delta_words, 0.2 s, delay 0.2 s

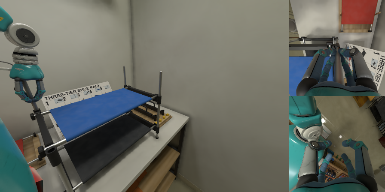R 117 -273 -416, 13 98 -14, -68 -1 -73, 40, tips 0 -27 123, 27 0 123, 0 27 123, -27 0 123. L -421 168 369, -13 98 -14, -99 -13 -3, 10, tips 0 13 122, 10 0 123, 0 -10 122, -13 0 123. Base. Head 43 23. Camera 498, 0 39 92, 100 0 0

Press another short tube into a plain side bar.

R right 0 open 1i500500500m500500500r500500500 L left 1 up 4 near 1 tipaway 0 open 16t500506500i510500500m500490501r493500500 B500500500 E499500
